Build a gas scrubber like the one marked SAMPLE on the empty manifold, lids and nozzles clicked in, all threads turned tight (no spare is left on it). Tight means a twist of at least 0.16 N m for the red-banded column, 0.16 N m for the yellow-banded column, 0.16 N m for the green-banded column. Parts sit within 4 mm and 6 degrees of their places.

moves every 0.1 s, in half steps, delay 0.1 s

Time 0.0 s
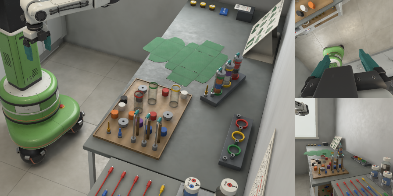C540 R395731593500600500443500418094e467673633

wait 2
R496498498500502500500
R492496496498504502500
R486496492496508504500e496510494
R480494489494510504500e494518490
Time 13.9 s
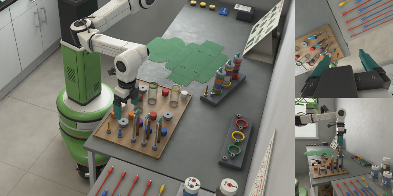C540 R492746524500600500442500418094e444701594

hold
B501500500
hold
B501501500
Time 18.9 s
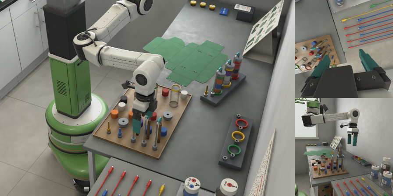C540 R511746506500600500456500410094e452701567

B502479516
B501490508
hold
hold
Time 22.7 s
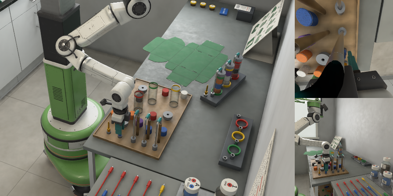C540 R485813561500600500470500404026e422735616

hold
R500500500
hold
hold
R500500500500500500474
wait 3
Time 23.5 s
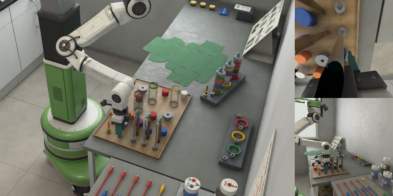C540 R485814561500600500470500404026e422735616

hold
hold
hold
hold
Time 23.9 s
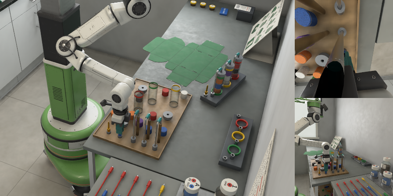C540 R485814561500600500470500404009e422735616

R500486500
R500464500
R502436498
R504410498
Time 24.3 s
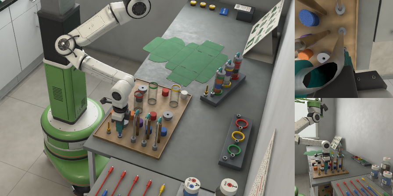C540 R485809561500600500470500404009e422734616

R506388494500498500500
R512376490e487452470
R523374485502496500500
R533378479502496500500
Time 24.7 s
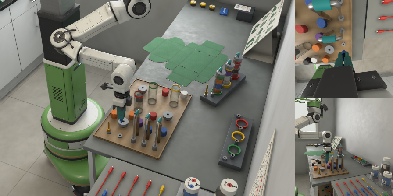C540 R487786559500600500471500404009e418725612

R545384467500494500500
R557392458500494500500
R572408448500492500500e540422391
R584426439500488500500e558414384
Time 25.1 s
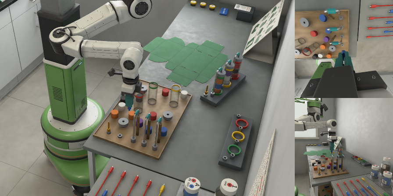C540 R497762552500600500476500403009e421714596

R596448431500486498500e574438390
R602468427500484498500e587470401
R604488425500484498500e595486411
R604504425500482500500
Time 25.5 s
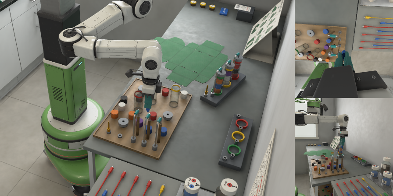C540 R518752538500600500486500401009e436700573

R606516427498482500500
R606524429498480500500
R608530433498480498500e610506450
R612532442498480498500e611502458
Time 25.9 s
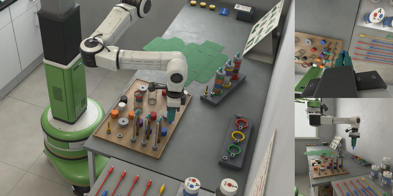C540 R540755523500600501500501400009e458700557

R616534456498480500500
R619538470498480500500
R620540490498480500500
R620542512498480500500
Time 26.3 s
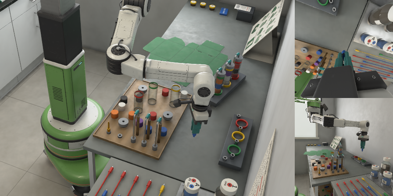C540 R565762514500600501514501401009e484702549

R615542534498478500500
R608540554498478500500
R598538573498480498500
R587536587498480498500
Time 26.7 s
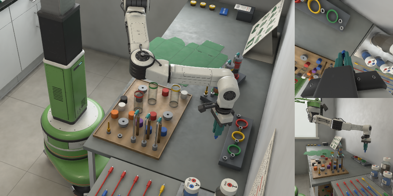C540 R589771523499600500529500404009e506706549

R579534599500480500500
R571530604500480500500e558518516
R564528610500482500500e553516518
R560526610500482500500e553520522
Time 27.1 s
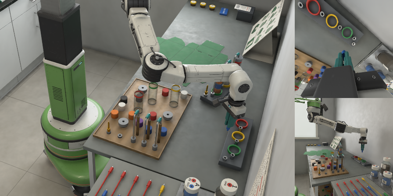C540 R606778544500600500543500410009e519712553

R558528614502482500500e557518524
R558532614502482500500e561522530
R558532612500484498500e565522534
R558534610500484498500e565520538
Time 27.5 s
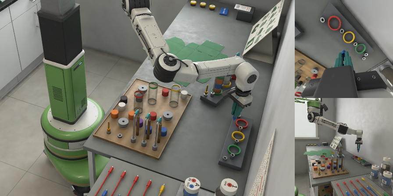C540 R619784568500600500554500416009e532716558

R555538608500486500500e569520544
R553542602500488500500e566524550
R545544586500492500500e556524548
R532544561500494500500e537522539
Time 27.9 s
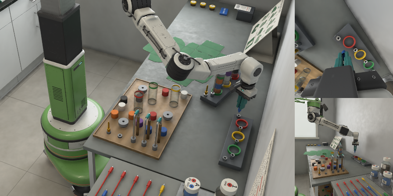C540 R630793590500600500562500422009e546720567

R519536535500496498500e521520527
R508526514e508512512
R500514502
R500506500
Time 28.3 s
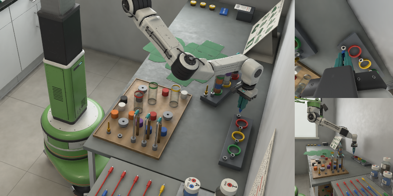C540 R633800596500600500564500423009e552724574

R500504500
hold
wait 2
R500500500
R500506502
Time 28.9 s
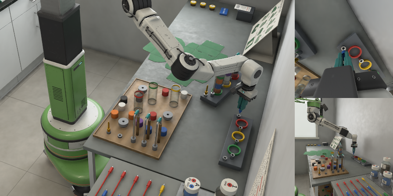C540 R634801596500600500564500423009e552725574

R500510504
R500512502
R498510500
R498510502
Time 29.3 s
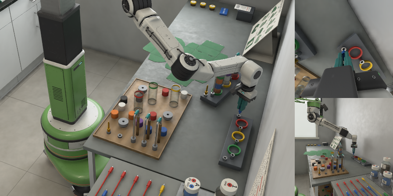C540 R634802597500600500564500423009e552726575

R500512502
R500512500
R500510500
R500510500
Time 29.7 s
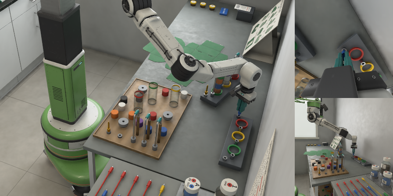C540 R634805597500600500564500423009e552727575

R500512500
R498512500
R500512500
R500512500
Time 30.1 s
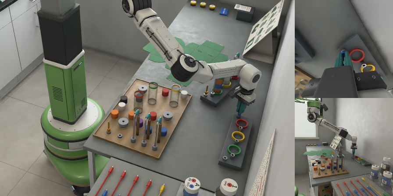C540 R634807597500600500564500423009e552728576

R500512500
R498518500
R498522500
R498526500
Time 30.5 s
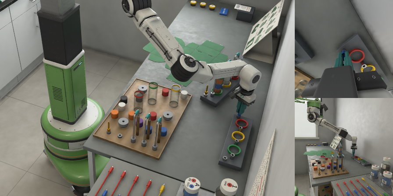C540 R634808597500600500564500423009e553729577

R498532502
R500500500
R500498500
hold
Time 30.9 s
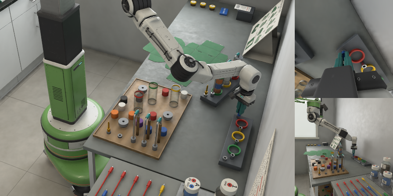C540 R634808597500600500564500423009e552729577

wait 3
R500496502
R500494502
hold
hold
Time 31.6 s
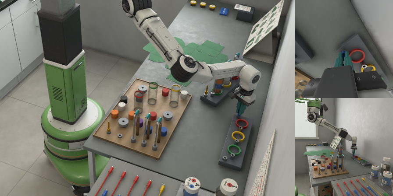C540 R634808597500600500564500423009e552729577

R500498500500500500500
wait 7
R500500500500500500518
hold
hold
hold
hold
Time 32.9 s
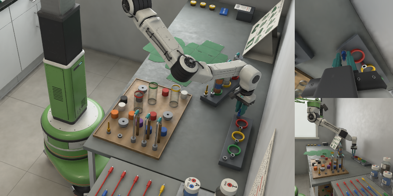C540 R634808597500600500564500423025e552729577

hold
R498492500
R498470500
R498444500
R494418494
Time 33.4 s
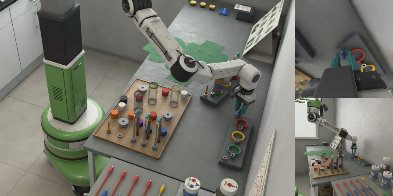C540 R633806597500600500564500423027e552728576

R483402481500502502500e483452461
R463400459500506502500
R446408440502510500500
R433426422502512500500
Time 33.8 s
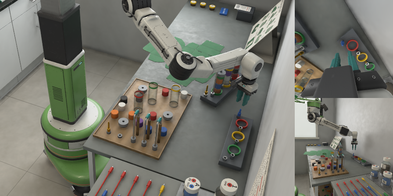C540 R630787593500600500562500422027e548720568

R425442414500514502500e416472447
R419456409500516502500e411476453
R417466407500518500500e409484461
R415474403500520500500e409490469
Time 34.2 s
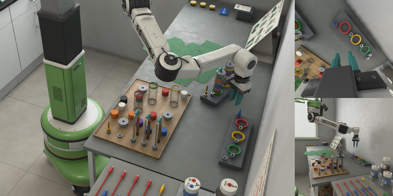C540 R614774575500600500554500416027e530714557

R415480403500522502500e409488475
R413484405500522502500e409490481
R409486409500522500500e408494487
R403488417500524500500e406492491
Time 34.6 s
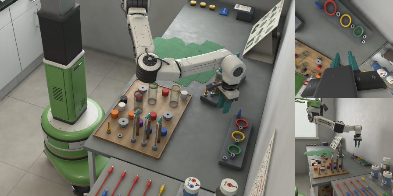C540 R596769555500600500540500408027e510712551

R396490425500524500500
R388492436500524502500
R382494448500524502500
R379498462500524500500
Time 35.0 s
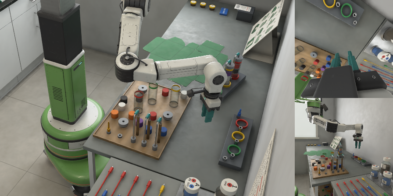C540 R575767539500600500524500403027e489712551

R375500478500524500500e387504530
R372502496500526500500e387502538
R372504510500526502500
R373508524500524502500
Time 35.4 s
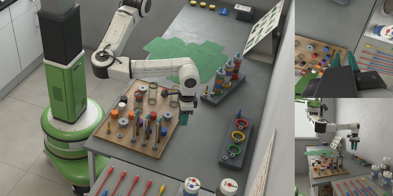C540 R548767533501600500506500400027e465713557

R377510536500522500500
R380512546502522500500e395512581
R384514554502522502500e399508589
R386516558500522502500e405508599
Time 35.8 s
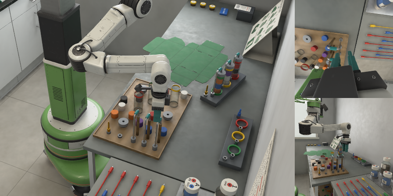C540 R522769540501600500489500401027e442716572

R388520558500522500500
R388526558502520500500
R390534558502518502500
R392544557500516502500
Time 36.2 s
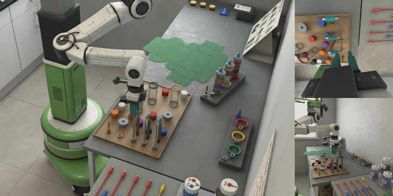C540 R498774553501600500473500404027e423718595

R400554553500514500500
R414570545500510500500
R433580536500508502500
R457574523500506502500
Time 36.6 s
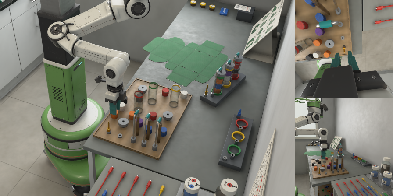C540 R477785564501600500463500407027e414721622

R480560511
R494538502
R498520500
R500510500
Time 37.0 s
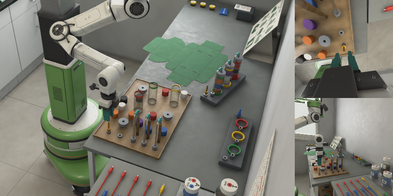C540 R471798567500600500461500408027e414725629

R500506500
hold
hold
R500502500
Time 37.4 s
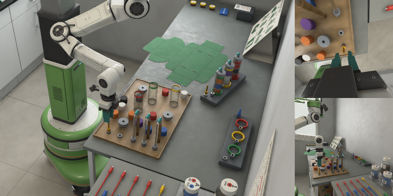C540 R471800567500600500461499408027e414726629

R500518500
R500536500
R500548500
R500550500
